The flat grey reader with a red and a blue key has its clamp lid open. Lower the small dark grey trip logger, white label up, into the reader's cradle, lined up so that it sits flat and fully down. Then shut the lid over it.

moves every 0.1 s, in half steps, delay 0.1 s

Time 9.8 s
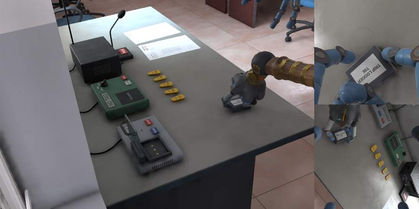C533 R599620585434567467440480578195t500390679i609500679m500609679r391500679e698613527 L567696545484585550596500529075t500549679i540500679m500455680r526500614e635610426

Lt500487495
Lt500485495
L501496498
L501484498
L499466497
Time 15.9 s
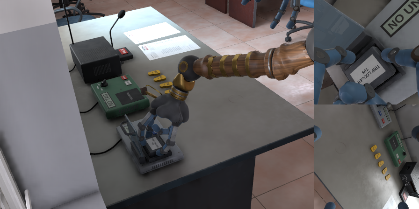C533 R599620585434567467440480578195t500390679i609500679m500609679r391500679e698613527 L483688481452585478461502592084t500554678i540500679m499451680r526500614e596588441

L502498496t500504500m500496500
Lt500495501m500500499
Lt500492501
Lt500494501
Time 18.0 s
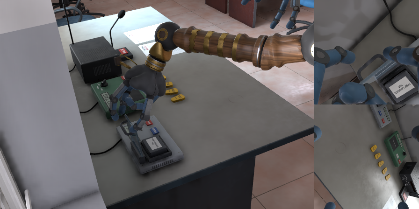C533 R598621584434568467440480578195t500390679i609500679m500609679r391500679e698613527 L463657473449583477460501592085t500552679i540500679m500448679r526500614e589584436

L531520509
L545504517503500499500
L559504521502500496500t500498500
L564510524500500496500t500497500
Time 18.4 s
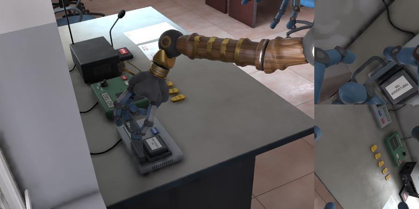C533 R599620584434567467440480578195t500390679i609500679m500609679r391500679e698613527 L469661475449583478460500592085t500553679i540500679m500448679r526500614e593588436

L563520526502500496500t500496499
L560530524502500496500t500499500
L554542521500500496500t500502500m500500499
L547550518502500496500
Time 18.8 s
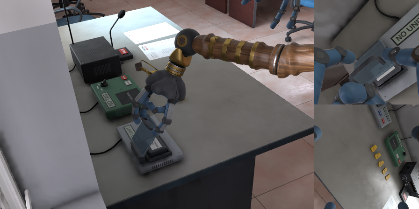C533 R599620585434567467440480578195t500390679i609500679m500609679r391500679e698613527 L484667482451585479461500592082t500550678i540500679m500447679r526500614e603595436

L538554513502500496500
L527550509
L518540505501500498500
L512530502
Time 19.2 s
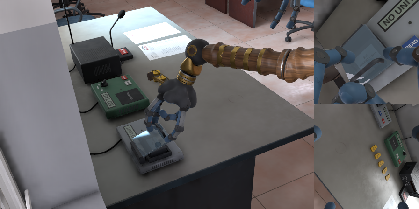C533 R599620585434567467440480578195t500390679i609500679m500609679r391500679e698613527 L491679485453586479460501592084t500552679i540500679m500448678r526500614e606596437

L506522501
L504516497
Lm499500501
L501504498m496500502
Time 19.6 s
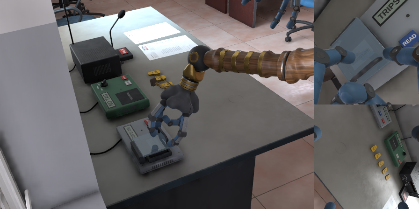C533 R599620585434567467440480578195t500390679i609500679m500609679r391500679e698613527 L492682485453586479460501592084t500552679i540500679m502448677r526500614e605595438

L501490498m494502502
L502470496m491502502e500506487
L505446498
L511432501m501499500
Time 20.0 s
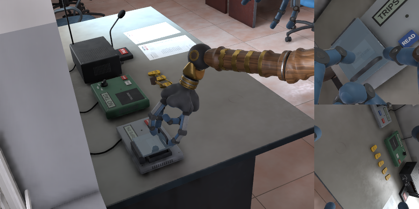C533 R598621585434567467440480578195t500390679i609500679m500609679r391500679e698613527 L493678485453586479460501592083t500552679i540500679m495449680r526500614e606597435

L514444503m505499499
L511462501m505498499
L506480501
Lm501499500
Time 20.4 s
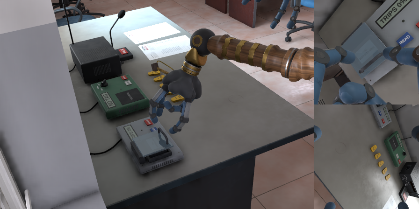C533 R599620585434567467440480578195t500390679i609500679m500609679r391500679e698613527 L495667486453586480461500592084t500552679i540500679m499448679r526500614e609598434

hold
hold
L509488500t500497501i509500500m500503500r487500526
L516474504501500498500t500503500i514500500m500498500r439500561
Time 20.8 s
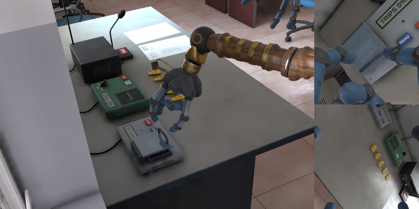C533 R599621585434567467440480578195t500390679i609500679m500609679r391500679e698613527 L495667486453586480460500592084t500552679i540500679m500448679r526500615e609598434

L526458507t500509500i518500500m500492500r425500558
L535444511501500498500t500515500i518500500m500486500r432500533
L539434516502500496500t500516500i518500500m500483500r450500511
L543428518502500496500t500517500i518500500m500482500r465500503
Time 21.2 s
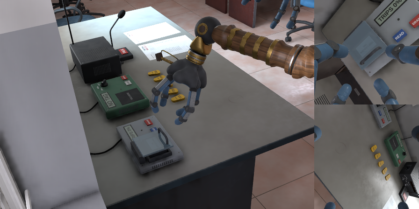C533 R599620585434567467440480578195t500390679i609500679m500609679r391500679e698613527 L501657489454587481461500592104t500563679i561500679m500439679r452500677e613600434

L541432517500500496500t500517500i519500500m500482500r472500501
L536442514t500517500i519500500m500482500r478500500
L525458508499498497500t500517500i518500500m500482500r481500500
L516472504t500517500i518500500m500482500r482500500
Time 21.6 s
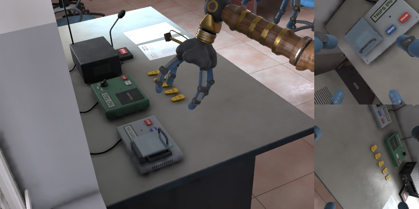C533 R599620585434567467440480578195t500390679i609500679m500609679r391500679e698613527 L510644492456588482461500592149t500585679i585500680m500416680r416500679e615601434

L508484502501500498500t500515500i517500499m500482499r482500499
Lt500515500i517500499m500483499r483500499
hold
Lr495500500
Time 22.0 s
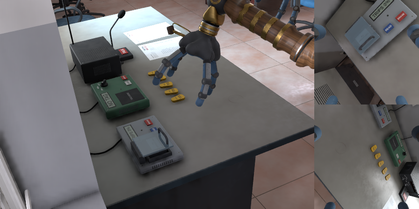C533 R599620585434567467440480578195t500390679i609500679m500609679r391500679e698613527 L511641493457588482461500592194t500606679i607500679m500393679r393500679e615601435

Lt500502499
hold
Lt500501500
hold
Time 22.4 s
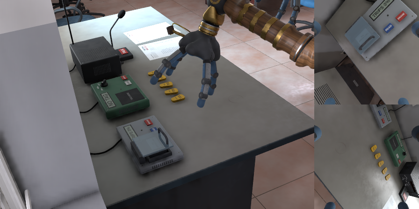C533 R599620585434567467440480578195t500390679i609500679m500609679r391500679e698613527 L511641493457588482461500592195t500610679i610500679m500390679r390500679e615601435

hold
hold
hold
hold
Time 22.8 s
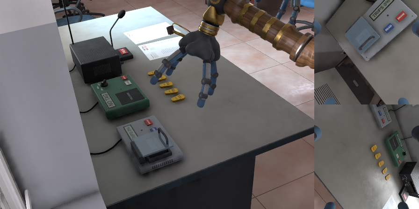C533 R599620585434567467440480578195t500390679i609500679m500609679r391500679e698613527 L511641493457588482461500592195t500610679i610500679m500390679r390500679e615601435

hold
hold
hold
hold
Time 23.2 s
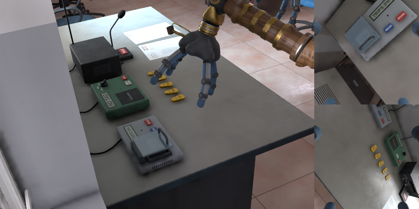C533 R599620585434567467440480578195t500390679i609500679m500609679r391500679e698613527 L511641493457588482461500592195t500610679i610500679m500390679r390500679e615601435

done
